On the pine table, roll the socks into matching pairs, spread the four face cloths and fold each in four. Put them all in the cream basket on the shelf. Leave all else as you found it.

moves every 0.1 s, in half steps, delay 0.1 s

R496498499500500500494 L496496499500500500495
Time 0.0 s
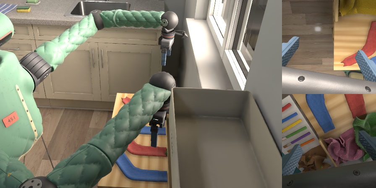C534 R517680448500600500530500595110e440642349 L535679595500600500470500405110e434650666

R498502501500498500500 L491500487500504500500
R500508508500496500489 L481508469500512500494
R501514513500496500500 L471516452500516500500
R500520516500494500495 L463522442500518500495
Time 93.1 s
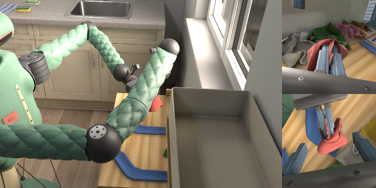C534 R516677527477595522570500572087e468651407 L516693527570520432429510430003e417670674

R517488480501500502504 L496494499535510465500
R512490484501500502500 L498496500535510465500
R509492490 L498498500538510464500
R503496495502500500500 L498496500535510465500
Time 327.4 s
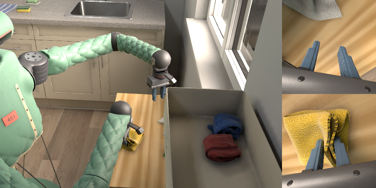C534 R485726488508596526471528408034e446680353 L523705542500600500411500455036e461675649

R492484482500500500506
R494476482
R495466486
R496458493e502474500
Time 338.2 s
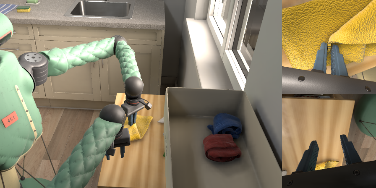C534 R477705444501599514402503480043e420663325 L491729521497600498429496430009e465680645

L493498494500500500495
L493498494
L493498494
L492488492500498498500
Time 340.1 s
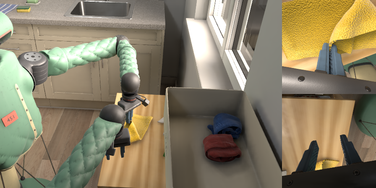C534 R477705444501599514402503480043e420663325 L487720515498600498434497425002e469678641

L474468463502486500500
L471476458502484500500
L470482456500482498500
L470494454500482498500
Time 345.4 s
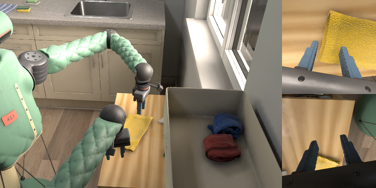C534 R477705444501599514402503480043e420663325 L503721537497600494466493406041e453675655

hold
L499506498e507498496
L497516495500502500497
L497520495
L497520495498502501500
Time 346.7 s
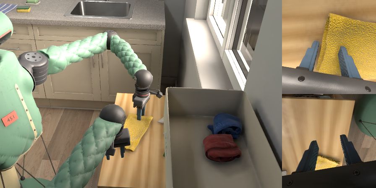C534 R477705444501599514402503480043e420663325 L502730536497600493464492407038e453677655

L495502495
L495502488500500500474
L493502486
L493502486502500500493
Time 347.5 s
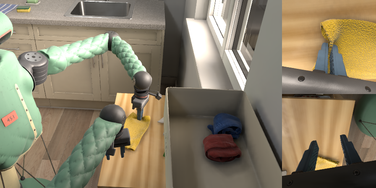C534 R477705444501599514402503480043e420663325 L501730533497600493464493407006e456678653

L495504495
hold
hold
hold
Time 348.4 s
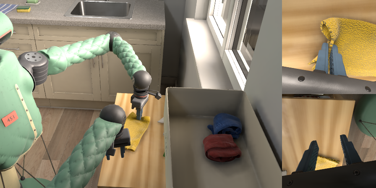C534 R477705444501599514402503480043e420663325 L500727530497600493464493407005e458678651

L486456472502500499500
L486454466
L483458461e537490466
L480464456502500500500
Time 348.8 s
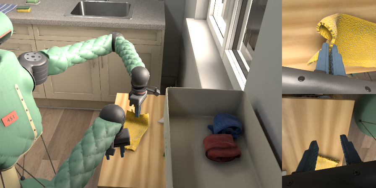C534 R477705444501599514402503480043e420663325 L498718524498600494464494407004e463676647

L479466452
L478474447502500499500
L478480445502500499500
L476490445502500499500
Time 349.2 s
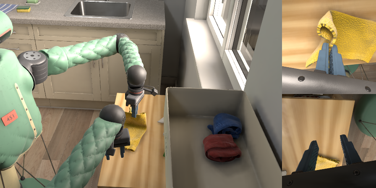C534 R477705444501599514402503480043e420662325 L494712515498600496464495407004e471675639

L474498446502500499500
L476506447502500499500e542506444
L477512449502500499500e539508450
L478520454e534514453
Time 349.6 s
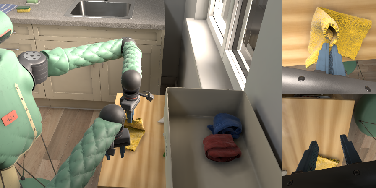C534 R477705444501599514402503480043e420662325 L489712503499600498464497407004e480675628

L481526458502500500500
L484528465
L485530470502500499500
L488532474
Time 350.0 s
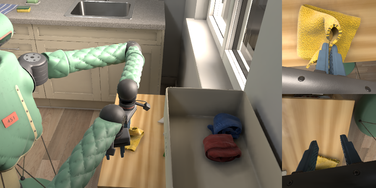C534 R477705444501599514402503480043e420663325 L486717495499600499464499407004e486678619

L491532479
L492530484
L492524490
L495514495
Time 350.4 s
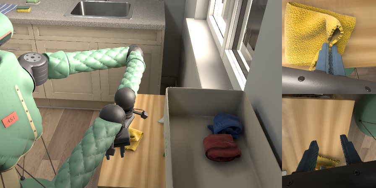C534 R477705444501599514402503480043e420663325 L484724490499600500464500407004e489682615

hold
hold
hold
L496496493500500500516
L495492488500500500530
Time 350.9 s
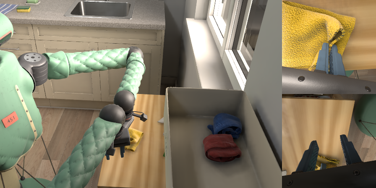C534 R477705444501599514402503480043e420663325 L484726489500600500464500407004e489683614

L492486484
L492482484502500500516
L493474488
L496468493
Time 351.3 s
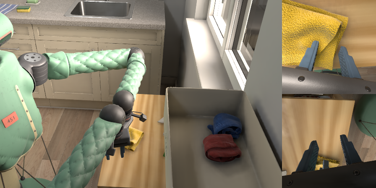C534 R477705444501599514402503480043e420663325 L483724487499600500464500407039e491683611

L500468502
L503472511498500500496
L506476518
L506478518
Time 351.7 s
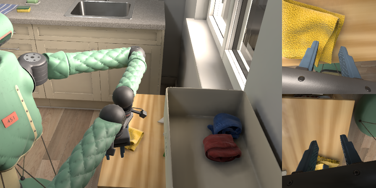C534 R477705444501599514402503480043e420663325 L483719487499600500464500407039e491680611

hold
L500492502
hold
hold
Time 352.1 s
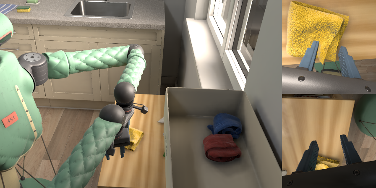C534 R477705444501599514402503480043e420663325 L484716489499600500464499407039e490679614

hold
hold
R495498505505496495503 L502504507
R493500513510492492504 L504514515500500498495
R489500518511490488500 L507520522
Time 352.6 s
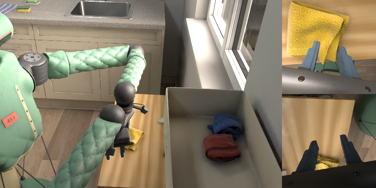C534 R476705445502599515402505479043e420664325 L484716490499600500464499407035e489679614

R489498520511490488500 L506522524502500500497
R487500519511488488500 L505526522
R487502521511488488504 L504528515500500500500
R484502523513490489500 L502530509
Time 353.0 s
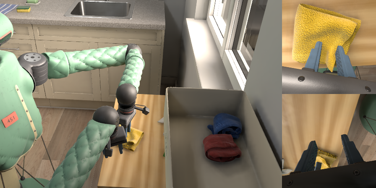C534 R474706449509597524406516471051e417668323 L486723495500600500464500407027e485682620

R484500525513490489500 L498528501
R483500527511488488500 L496522499
R483502527511488488503 L497512497
R483502527513490489500 L496506501
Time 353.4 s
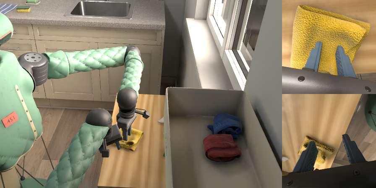C534 R472707454514594532409525466051e416672322 L486728496500600500464500407027e485684621

R484502525513490489500 L491502504
R483502527511490488500 L486502509e496496509
R483502529511490488504 L480502516e492496515
R482502531511490488500 L474502521
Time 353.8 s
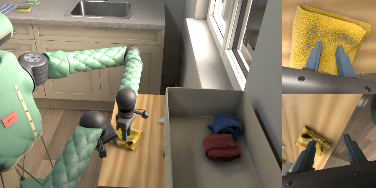C534 R469707460519589541414535462054e415676321 L485728497500600500464500407027e484684622

R483502529511488488500 L470502522
R485502527513488489500e492522498 L468502523
R485504527513490489503e492524498 L467502525
R486504525509490488500 L469502527
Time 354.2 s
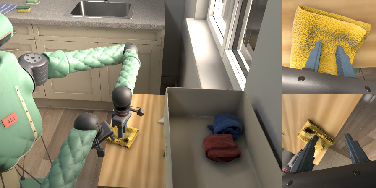C534 R466708466522584550421545459058e414681321 L480728501500600500464500407027e481683626

R486506525508492485500 L471502526
R487506528508492483500 L473502524
R485508527508492483503 L476502521
R487510528506494483500 L481502518
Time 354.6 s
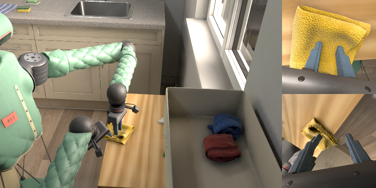C534 R463710472527578556429555457061e414686322 L475728506500600500464500407027e477682631

R487512528506494483500 L486500513
R487512530506492483500 L491492510
R487514530508492483503 L496480507
R486516532508494483500 L499468506
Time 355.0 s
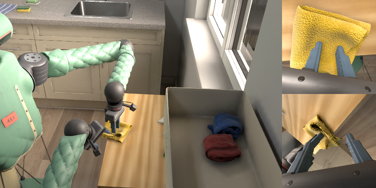C534 R461713478533572561438565456064e415692324 L472728509500600500464500407027e475682634

R485516529506494483500e502538511 L503458505500502500503
R487514528506494483500e500534510 L509454514500506500500
R487516530506492483500e498540510 L516454527500512500500
R487516528506492483500e495544511 L526452545500516500500
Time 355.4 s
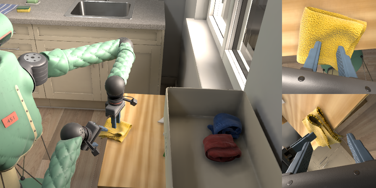C534 R458717485538564567450575457067e416702327 L474719512500600500461500408030e472677638

R488514526506494483504e495544511 L535452558500516500500
R488512524508494483500e490542508 L543452568502516500500
R488512522508494483505 L548452573502516500504
R491510518506494483500 L546456573500516498500
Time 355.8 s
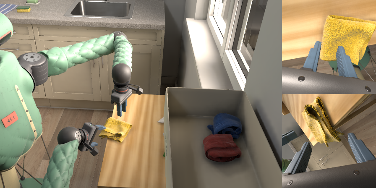C534 R456720490542556571460582458071e415709329 L481711523499600500452499412030e465673646

R491508518507492481500 L543460570500516498505
R492506515507492481500 L535468558500516500500
R493504511506494483500 L526474543502516500500
R497500505504496491500 L513484522
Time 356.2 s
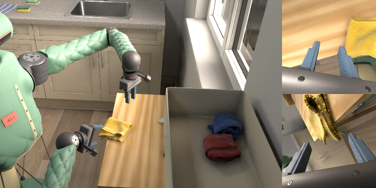C534 R455722494544547576473588461072e412717330 L490703537500600500442499419035e453670655

hold
R498498500
hold
hold
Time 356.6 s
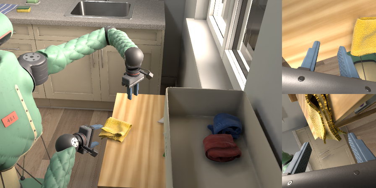C534 R455723495545544578478590462072e411719330 L492702540500600500438500421035e452670656

hold
R501504506500500500510e507502506
R503512515500500500519e511512513
R503518521e513520522
R504518526500500498508e515524524
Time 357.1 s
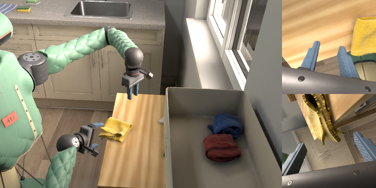C534 R455725497545544578478590462091e412721332 L492702540500600500438500421035e452670656

R504518528e516524527
R506518526e516522527
R508516527e516522529
R512516528e518520529
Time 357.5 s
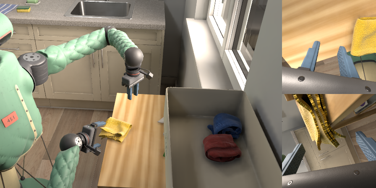C534 R457729503545544578478590462100e415726337 L492702540500600500438500421035e452670656

R513514532e523518532
R515514532e523518532
R515512530e521514532
R516512529e520512529
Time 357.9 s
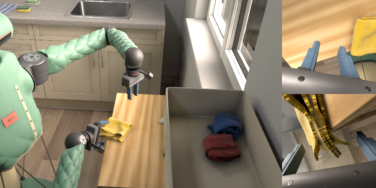C534 R460732509545544578478590462100e419730344 L492702540500600500438500421035e452670656

R513508524e517510525
R508504516500500500480e512506517
R504498507e508500508
R500492502500500500460e506496501
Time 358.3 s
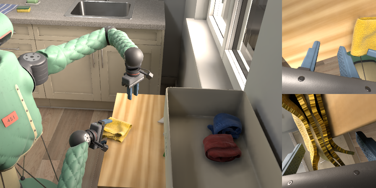C534 R463734514545544578478590462100e422733349 L492702540500600500438500421035e452670656

R497486497500500500460e505492497
R493484494500500500460e503488495
R494484492500500500490e502488492
R494484492500500500490e502488492
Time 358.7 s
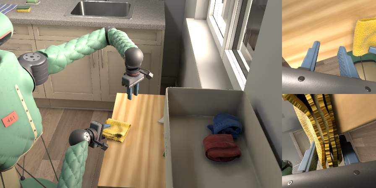C534 R462732513545544578478590462039e423732349 L492702540500600500438500421035e452670656

R496484493500500500490e501490494
R496486493500500500490e501490494
R495488495500500500490e501494496
R495492497500500500490e503494497
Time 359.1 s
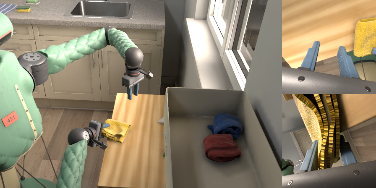C534 R462730512545544578478590462034e423730347 L492702540500600500438500421035e452670656

R497492497500500500465e502494499
Re502494499
R499494498
hold
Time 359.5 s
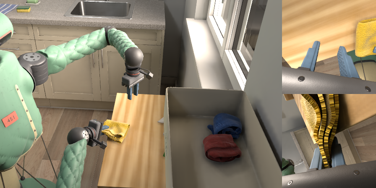C534 R462729512545544578478590462010e423729347 L492702540500600500438500421035e452670656

hold
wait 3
R498488500495504503500
R498476500490506506500e534466512
R496466501487504509500 L498496500
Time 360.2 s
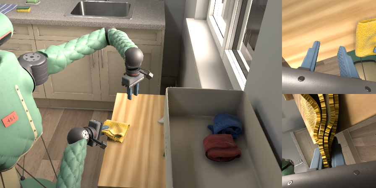C534 R462728512545546577477589461010e424728347 L492702540500600500438500421035e452670656

R496464501486504509500
R496458499486506509500
R499454498486506509500e547434520
R501448494487508511500e545430519
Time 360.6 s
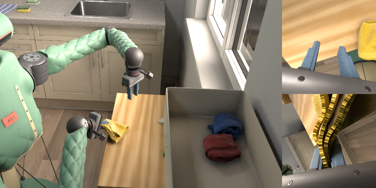C534 R462721512545555570470583454010e434718351 L492702540500600500438500421035e452670656

R504444493486512513500e544432521
R509440488486516513500e542428523
R514434483485518513500e540422520
R519432480485516513500e535420519
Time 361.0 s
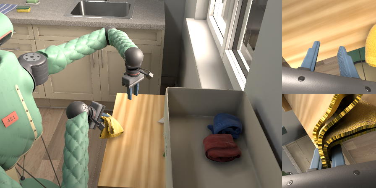C534 R463710510545565561460576449010e443703355 L492701540500600500438500421035e452670656

R523426475486516513500e527416509
R525424473486516513500
R526422471486516513500
R528422470486516513500
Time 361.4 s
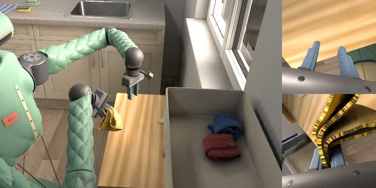C534 R468695506546574549448567447010e449686358 L492702540500600500438500421035e452670656

R526420467486518513500e511422507
R525422467486518513500e509422506
R523422466487516511500e504428507
R520424468492514508500e499438504
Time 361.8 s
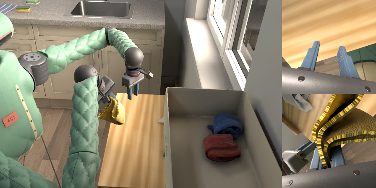C534 R474679499544582537436557449010e451669359 L492701540500600500438500421035e452670656

R518424467494514507500e497452497
R520418462497516505500e493454494
R518422459499514506500e488458489
R519416457499514504500
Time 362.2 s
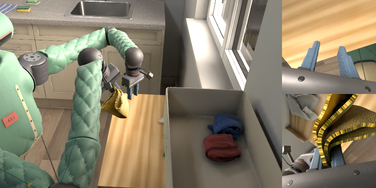C534 R479664492543586528428551453010e450657358 L492702540500600500438500421035e452670656

R515418454497514503500
R516412450497516503500
R517416448499516504500
R518414445499516504500
